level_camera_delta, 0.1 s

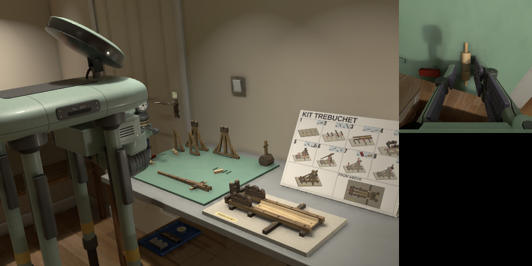R -297 587 1720, 0 100 0, -43 0 -90, 32. Base. Camera 1454, -2 28 96, 100 8 0

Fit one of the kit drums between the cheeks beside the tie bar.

R500515500500500500500 B500500500
